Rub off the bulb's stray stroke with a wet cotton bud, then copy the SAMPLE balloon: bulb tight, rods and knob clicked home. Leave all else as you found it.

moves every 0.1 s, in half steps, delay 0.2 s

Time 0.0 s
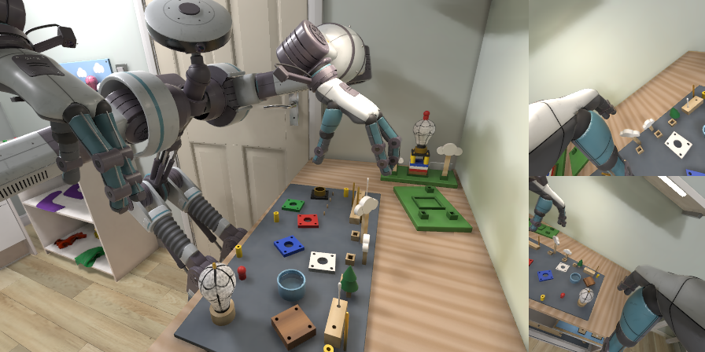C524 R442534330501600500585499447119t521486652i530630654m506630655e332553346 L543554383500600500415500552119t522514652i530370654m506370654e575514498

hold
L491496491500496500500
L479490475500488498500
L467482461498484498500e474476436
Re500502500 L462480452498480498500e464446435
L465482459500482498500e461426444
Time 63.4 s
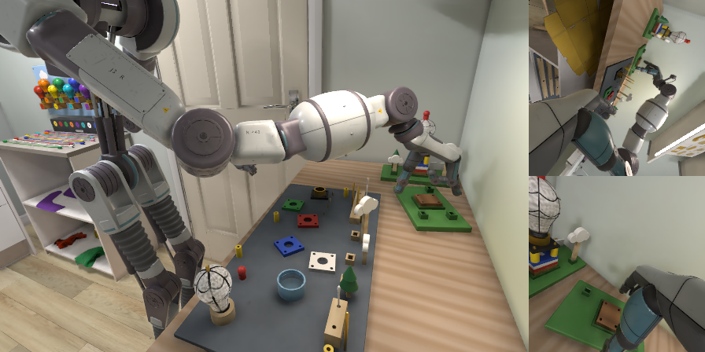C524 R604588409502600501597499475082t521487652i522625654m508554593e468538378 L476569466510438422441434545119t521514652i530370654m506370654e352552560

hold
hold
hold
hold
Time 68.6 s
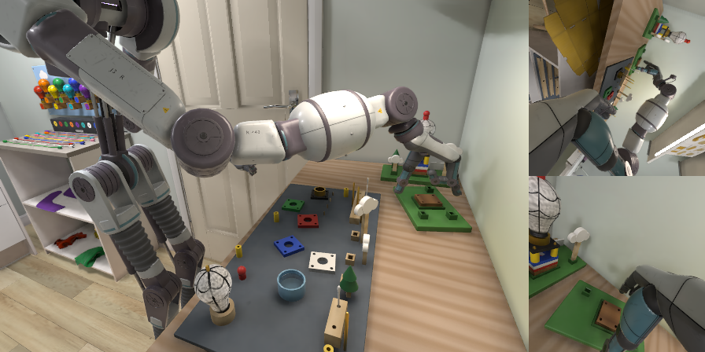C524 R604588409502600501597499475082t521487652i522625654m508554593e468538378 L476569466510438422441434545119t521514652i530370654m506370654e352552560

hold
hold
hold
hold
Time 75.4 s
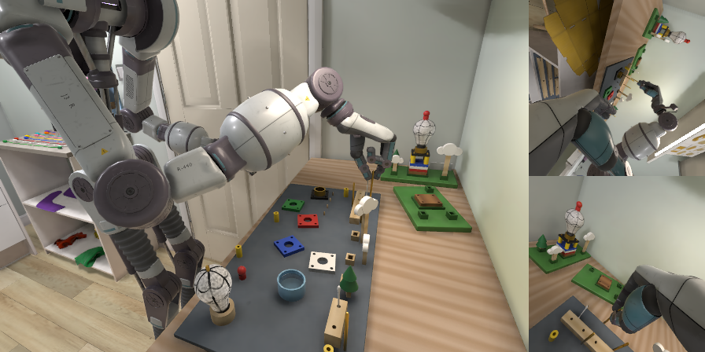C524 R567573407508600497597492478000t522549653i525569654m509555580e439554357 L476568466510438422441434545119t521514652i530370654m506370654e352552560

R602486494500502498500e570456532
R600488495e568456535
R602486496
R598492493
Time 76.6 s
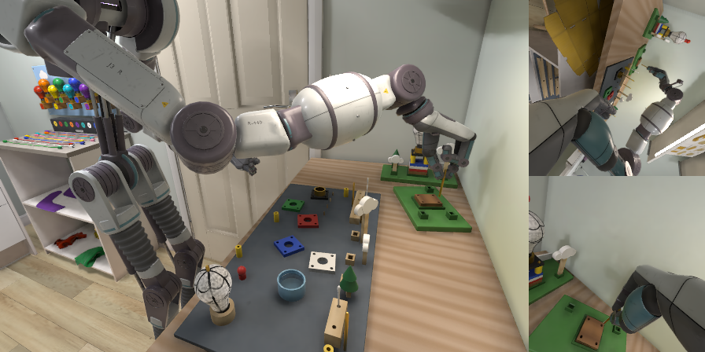C524 R608575405508600498597491475000t522549653i525569654m509556579e469535375 L476569466510438422441434545119t521514652i530370654m506370654e352552560

hold
hold
hold
R500504502498500500500
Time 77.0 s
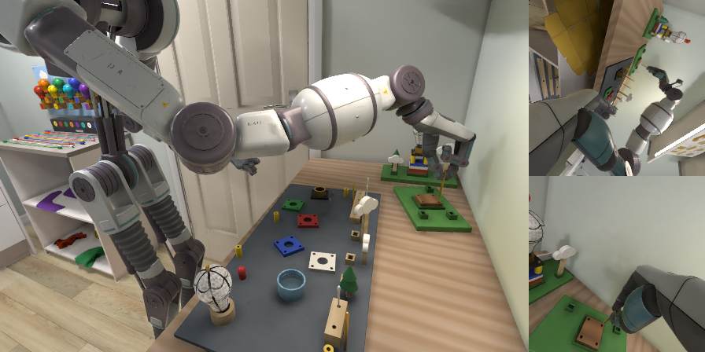C524 R608575405509600498597491475000t522549653i525569654m509556579e469535374 L476569466510438422441434545119t521514652i530370654m506370654e352552560

R498508502496500499500
R498512502496500499500
R498512500496500497500
R500512500
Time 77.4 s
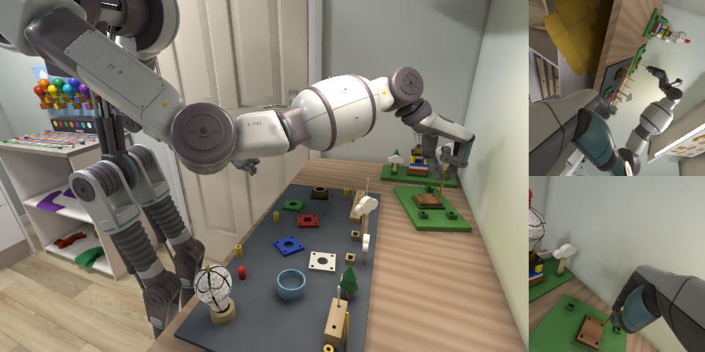C524 R608576405509600496596490476000t522549653i525569654m509556579e469536375 L476569466510438422441434545119t521514652i530370654m506370654e352552560

R500510500
R500508502
R498506502498500500500
R498506500
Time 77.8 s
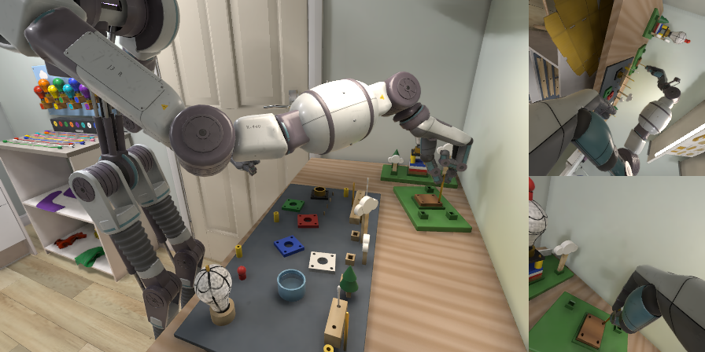C524 R608578405510599495596489476000t522549653i525569654m509556579e468537375 L476569466510438422441434545119t521514652i530370654m506370654e352552560

hold
R500504498
hold
R500506500
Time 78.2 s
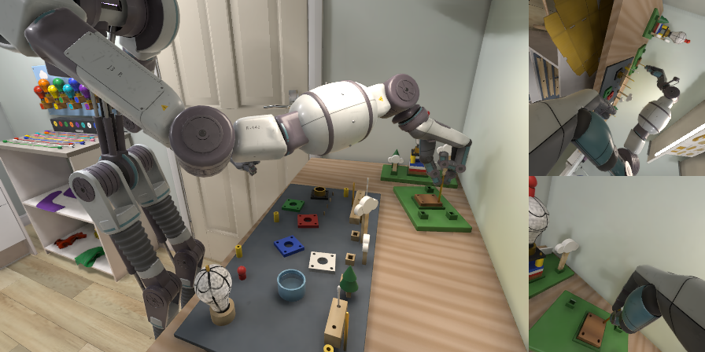C524 R608579405510599494596489476000t522549653i525569654m509556579e468537375 L476568466510438422441434545119t521514652i530370654m506370654e352552560

R502506500
R500510500
R500510500
hold
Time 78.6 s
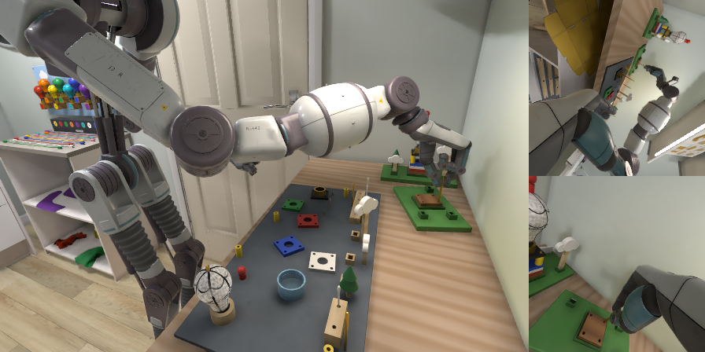C524 R608581405510599494596489476000t522549653i525569654m509556579e468537376 L476569466510438422441434545119t521514652i530370654m506370654e352552560

hold
hold
R500500500
Rt501507498i501493498
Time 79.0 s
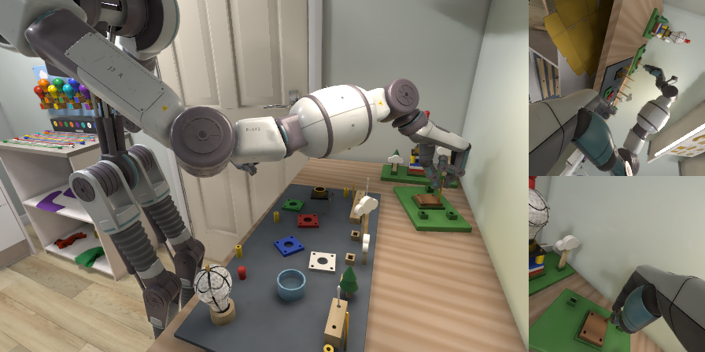C524 R608582405510599494596489476000t522549653i525569654m509556579e468537376 L476568466510438422441434545119t521514652i530370654m506370654e352552560

R500504500t501509497i501491497
R500506500
R500508500
R500510500
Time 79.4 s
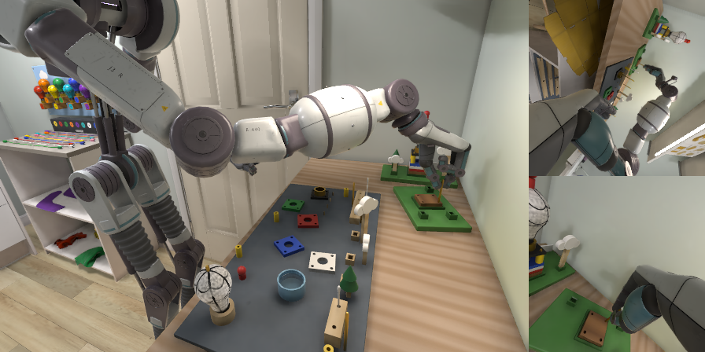C524 R608582405510599494596489476000t522549652i525569654m509556579e468537376 L476568466510438422441434545119t521514652i530370654m506370654e352552560

R500510500
hold
hold
R500504498t501504499i501495499
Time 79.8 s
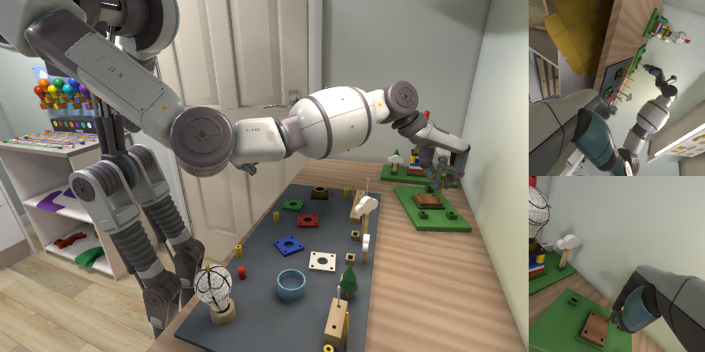C524 R608583405510599494596488476000t521550652i525569654m509556579e468538376 L476569466510438422441434545119t521514652i530370654m506370654e352552560

R500500498t500499500i500499500
Ri500501500
Rt500499500
Rt500499500i500501500
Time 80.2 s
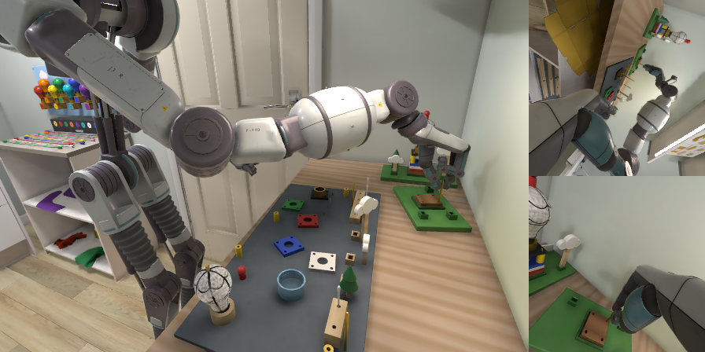C524 R608583405510599494596489476000t521549652i524570655m509556579e468538376 L476569466510438422441433545119t521514652i530370654m506370654e352552560

Ri500501500
Rt500494500i499505500m500500501
Rt501492501i499508500m500501504
Rt501492501m500499508
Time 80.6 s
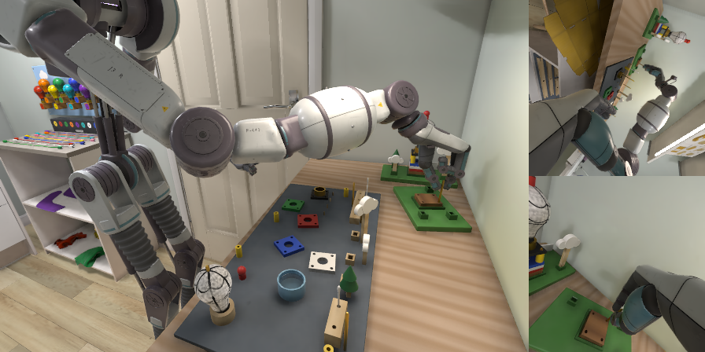C524 R608583405510599494596489476000t521547652i524571655m509556579e468538376 L476568466510438422441434545119t521514652i530370654m506370654e352552560

R500496500m500498510
R500478500t500497500e503492490
R496458499m500500503e504490484
R479448503502496500500m500500503e491498475
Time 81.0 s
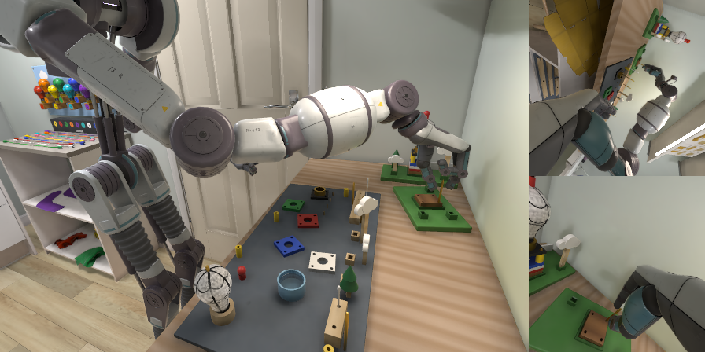C524 R608582405510599494596489476007t522539653i524579655m509554588e468538376 L476569466510438422441434545119t521514652i530370654m506370654e352552560

R454456510502490502500
R428472512502482502500
R409484516502476502500m500500501
R397496514502474502500
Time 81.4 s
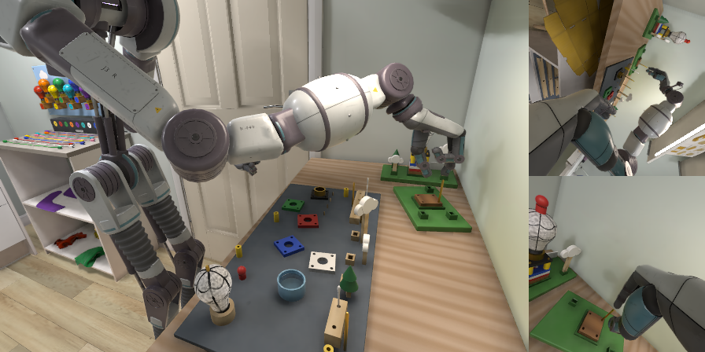C524 R602572406510599495597489480008t521538653i524579655m509554592e466538371 L476569466510438422441434546119t521514652i530370654m506370654e352552560

R397494516502474502500e434530438
R397494518503474505500
R399494518503474505500
R397496518503474505500
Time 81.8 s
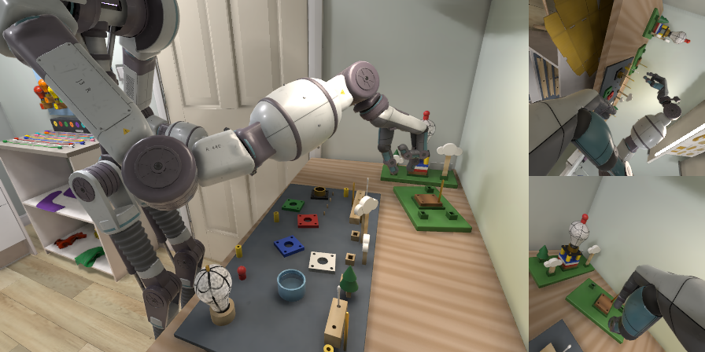C524 R582570410511599497599489498008t521538653i524579655m509554592e452545359 L476568466510438422441434545119t521514652i530370654m506370654e352552560

R401498517503474505500
R421508514503480505500
R446522509501486504500
R471532506
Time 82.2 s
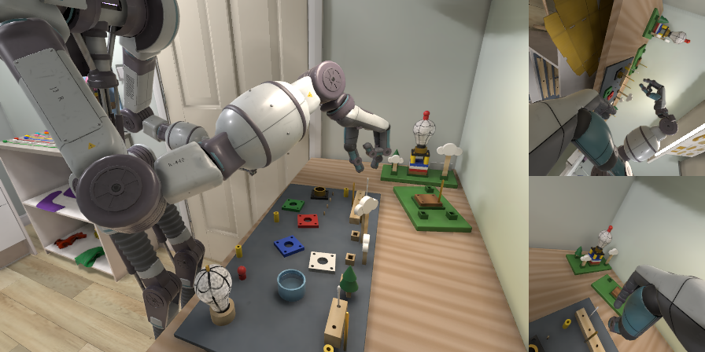C524 R561569414510600501598490515008t521538653i524579655m509554592e439550349 L476568466510438422441434545119t521514652i530370654m506370654e352552560

R490532501
R498522500
hold
hold
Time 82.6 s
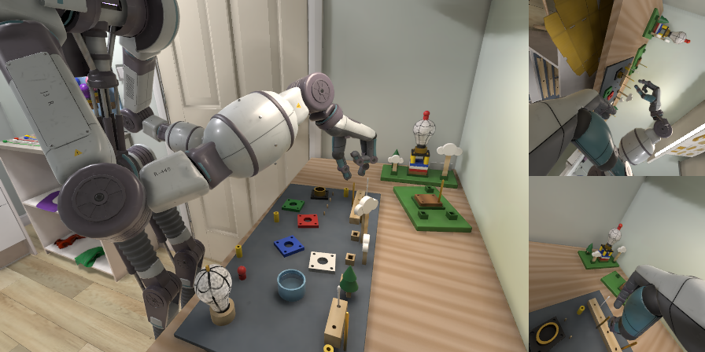C524 R556575414508600501598492520008t521538653i524579655m509554592e433552346 L476569466510438422441434545119t521514652i530370654m506370654e352552560

hold
hold
R502516502500498498500
R501530504
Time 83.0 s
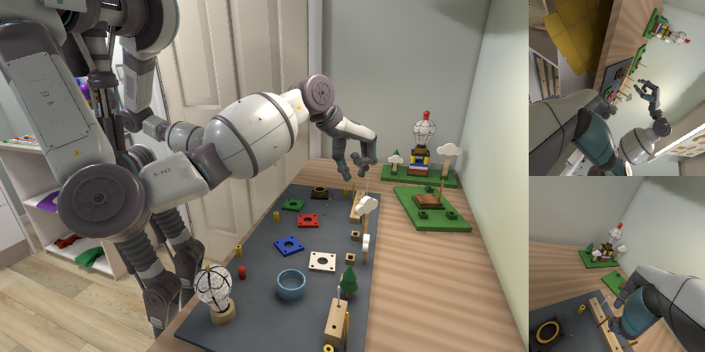C524 R556575414508600502598492520008t521538653i524579655m509554592e433552346 L476568466510438422441434545119t521514652i530370654m506370654e352552560

R501538504e492506499
R502532502e494504499
R500528498
R500522500
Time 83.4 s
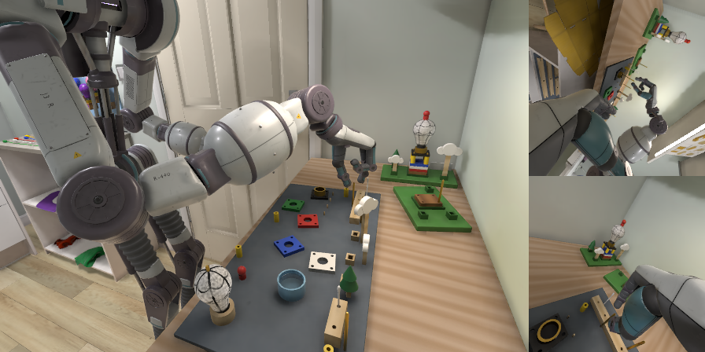C524 R556581415509600502597491520008t521538653i524579655m509554592e432553347 L476569466510438422441434545119t521514652i530370654m506370654e352552560

hold
R498504502
hold
R500502500
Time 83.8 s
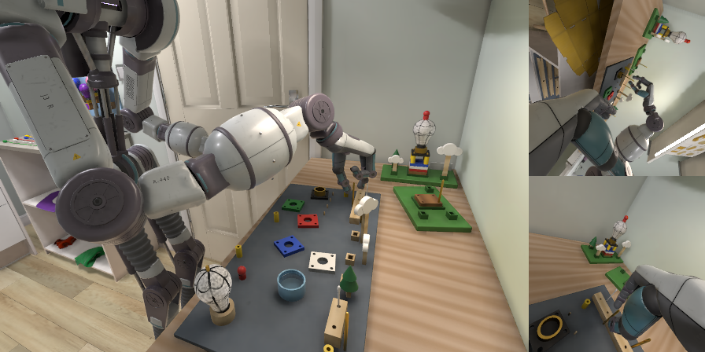C524 R556585415509600502597491520008t521538653i524579655m509554592e431554347 L476568466510438422441434545119t521514652i530370654m506370654e352552560

Rt500501500i500499500
Rt500504500i500495500
hold
Rt500504500i501495500
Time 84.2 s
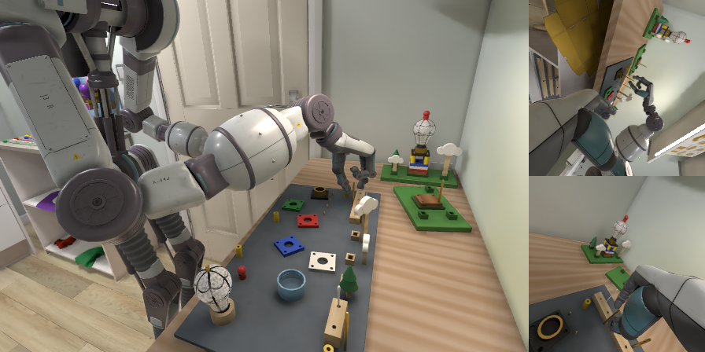C524 R556585415509600502597491520007t521538653i524578655m509554592e431554347 L476569466510438422441434545119t521514652i530370654m506370654e352552560

Rt500504500i501495500
Ri501495500
Rt499504500i500495500
Rt499504500i500495500
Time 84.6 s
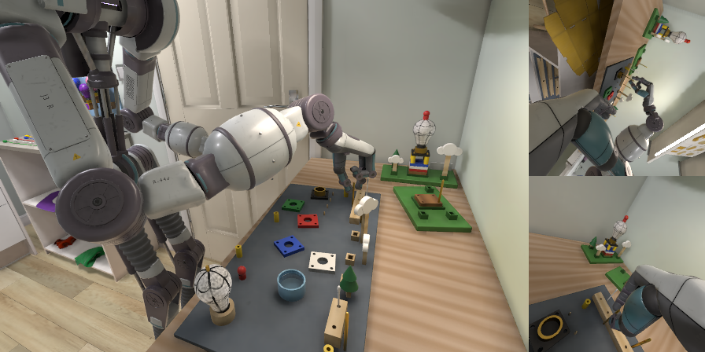C524 R556585415509600502597491520000t522544653i524572655m509554592e431554347 L476569466510438422441434545119t521514652i530370654m506370654e352552560

Rt500504500i501495500
Rt501501499i501497499
Rt501504498i501494497m500500498
Rt501506498i501494497m500499496
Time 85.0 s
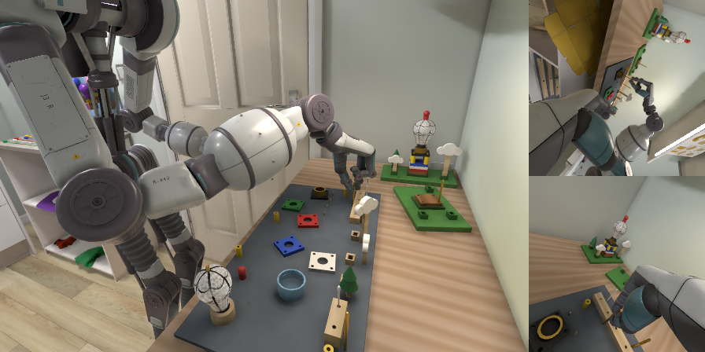C524 R556585415509600502597491520000t521546654i525568656m509554592e431554347 L476569466510438422441434545119t521514652i530370654m506370654e352552560

Rt501507498
Rm500500496
Rm500500496
Rm500500496
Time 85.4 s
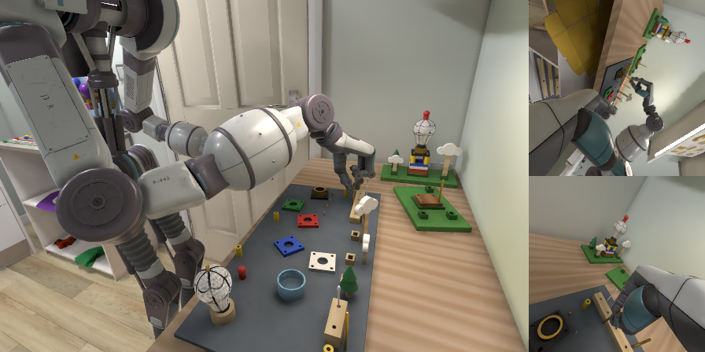C524 R556585415509600502597491520000t521547653i525567655m509553589e431554347 L476569466510438422441434545119t521514652i530370654m506370654e352552560

Rm500500496
R500496500
R500476500m500500496
R504456501
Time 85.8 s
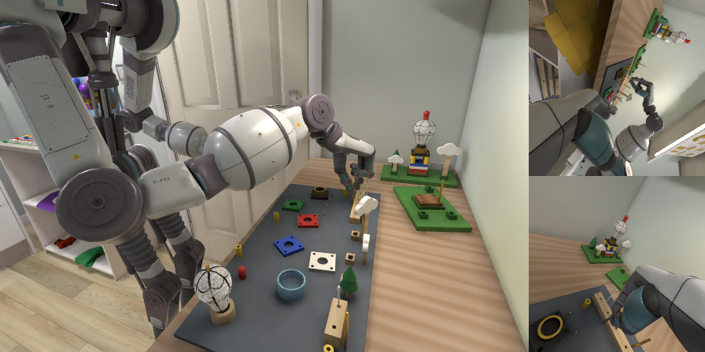C524 R556585415509600502597491520000t521547653i525567655m509554584e431554347 L476569466510438422441434545119t521514652i530370654m506370654e352552560

R522446499500498500500
R544452500500496500500m500501498
R575464498500496500500
R595480499500494500500
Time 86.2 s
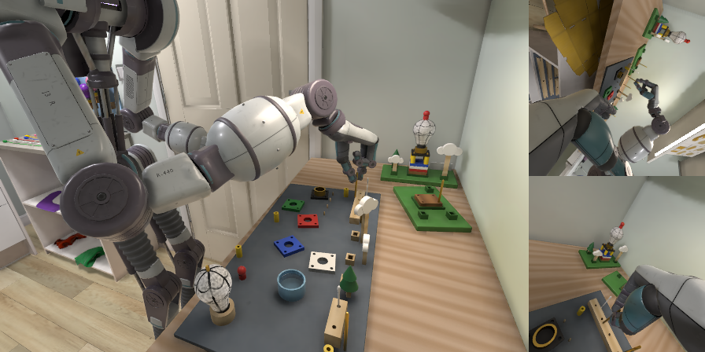C524 R559576415509600502597491521000t521547653i525567655m509554580e434552347 L476568466510438422441434546119t521514652i530370654m506370654e352553560

R605488498500494500500
R607490498500494500500
R605488498
R605488498500494498500
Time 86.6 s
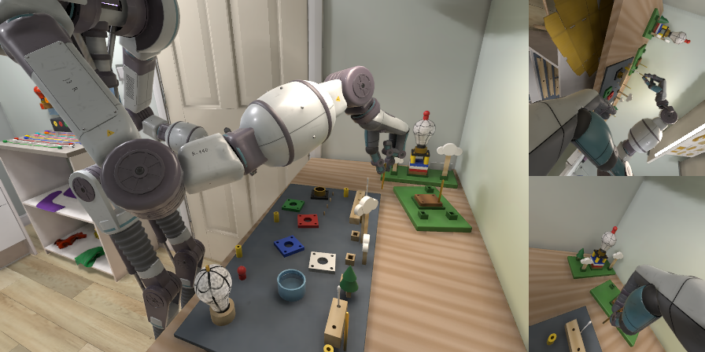C524 R578572415508600502596491525000t521547653i525567655m509555579e448545352 L476569466510438422441433545119t521514652i530370654m506370654e352552560

R605488498500494498500
R603490498500494498500
R583502499
R559518500498498498500
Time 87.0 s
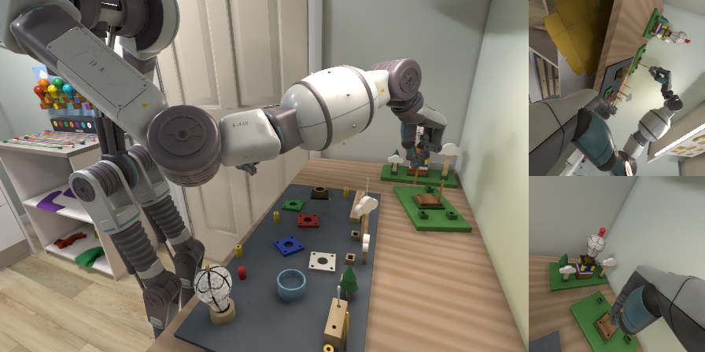C524 R600569414508600503595492529000t521547653i525567655m509555579e464535361 L476568466510438422441434545119t521514652i530370654m506370654e352552560

R529530498
R510530497
R500522498
R500510500500500498500
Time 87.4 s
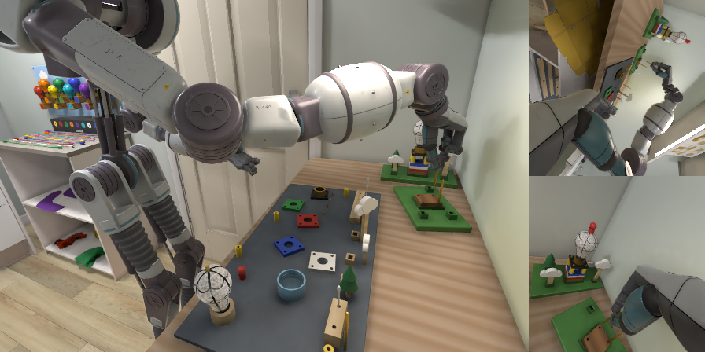C524 R611573414508600503595492531000t521547653i525567655m509555579e474527370 L476569466510438422441434546119t521514652i530370654m506370654e352552560

hold
Rt502506498m500501499
hold
hold
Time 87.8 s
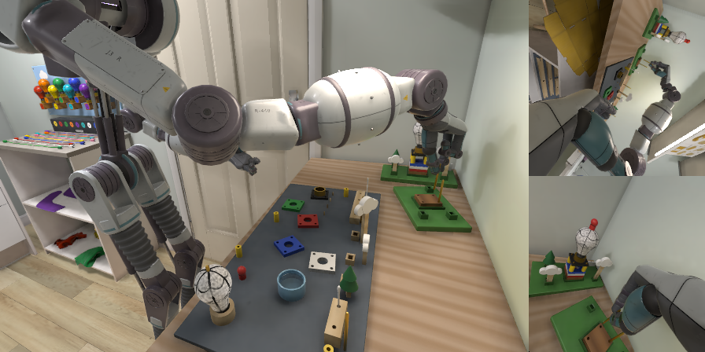C524 R611575414509600503595491531000t521547653i525567655m509555579e473528370 L476568466510438422441434545119t521514652i530370654m506370654e352552560

hold
R500502500
R498506502498500498500
R498510502496500497500
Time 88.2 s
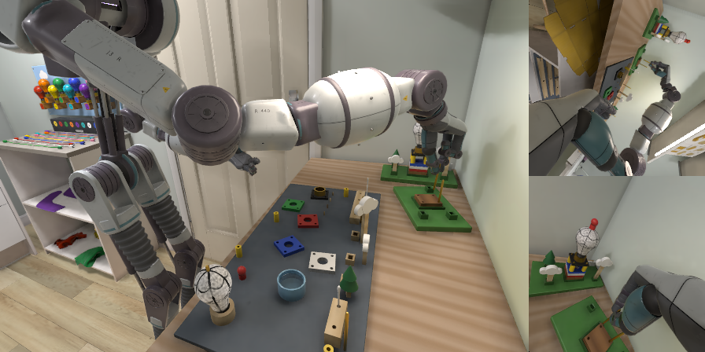C524 R611575414509600503595491531000t522547652i525567655m509556578e473528370 L476569466510438422441434545119t521514652i530370654m506370654e352552560

R498512502494500497500e495504493
R498510502496502497500e497502494
R498512500496502497500e494504497
R498508500
